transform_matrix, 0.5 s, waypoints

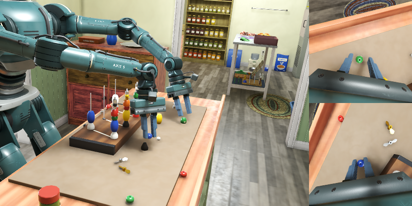R 615 -118 75, 18 -19 -97, -74 -68 0, 20. L 677 181 60, 37 -21 -91, -50 -87 0, 44. Base. Camera 873 -1000 508, -26 91 -33, 95 29 6
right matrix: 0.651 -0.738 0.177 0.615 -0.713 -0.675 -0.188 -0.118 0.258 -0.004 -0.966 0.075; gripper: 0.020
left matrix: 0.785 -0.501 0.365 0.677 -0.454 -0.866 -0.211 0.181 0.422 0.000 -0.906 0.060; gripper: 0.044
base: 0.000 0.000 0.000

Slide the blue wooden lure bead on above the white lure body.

right matrix: 0.792 -0.574 0.207 0.589 -0.555 -0.819 -0.146 -0.049 0.254 0.001 -0.967 0.176; gripper: 0.000
left matrix: 0.785 -0.501 0.366 0.677 -0.454 -0.866 -0.212 0.181 0.422 0.000 -0.906 0.060
